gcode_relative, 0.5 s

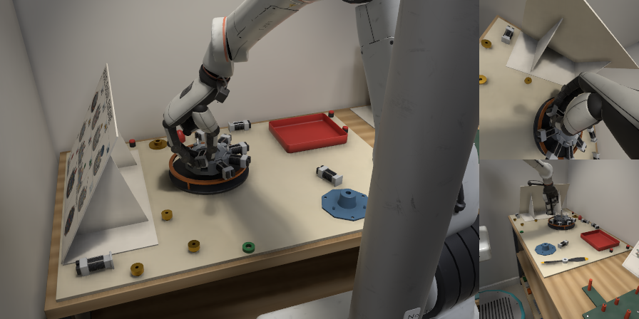R 621 168 114, 6 -23 -97, 42 89 -19, 18, tips 21 46 176, 34 86 178, 9 85 177, -15 61 79, -32 59 72. Base. Camera -245 325 628, 82 -24 -52, -29 -96 -2

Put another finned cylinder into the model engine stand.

G91 G1 X2.5 Y-0.9 Z-10.6 A0.3 B1.1 C-0.1 S3.5
